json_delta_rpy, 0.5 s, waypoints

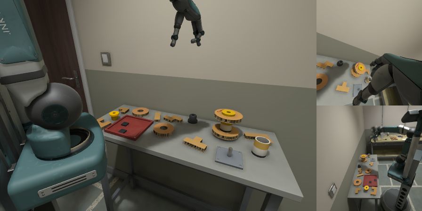R 476 24 440, 0 1 -100, 100 1 0, 81, tips 15 -12 123, 18 106 124, 4 63 113. Base. Camera 113 -414 439, 45 81 -38, 87 -49 -1

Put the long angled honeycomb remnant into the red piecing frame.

{"arm": {"grip": 0.74, "thumb": {"thumb_x": -0.1, "thumb_y": 0.0, "thumb_z": 0.0}, "index": {"index_x": -1.8, "index_y": 0.0, "index_z": 0.2}, "middle": {"middle_x": 1.7, "middle_y": -19.4, "middle_z": -38.6}}}
